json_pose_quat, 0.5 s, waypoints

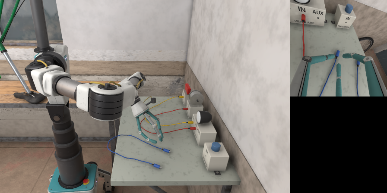R 527 -263 59, 51 -44 -74, -65 -76 0, 30, tips 0 -21 199, 19 10 200, -19 11 200. Base. Camera 384 -1026 696, 8 88 -47, 100 -9 1
{"arm": {"position": [0.527, -0.263, 0.059], "rotation": [0.126, 0.874, -0.322, 0.341], "gripper": 0.030, "thumb": [0.000, -0.021, 0.199], "index": [0.019, 0.010, 0.200], "middle": [-0.019, 0.011, 0.200]}, "base": [0.000, 0.000, 0.000]}

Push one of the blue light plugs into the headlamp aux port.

{"arm": {"position": [0.524, -0.275, 0.051], "rotation": [0.128, 0.873, -0.326, 0.341], "thumb": [0.000, -0.022, 0.200], "index": [0.019, 0.011, 0.199]}}
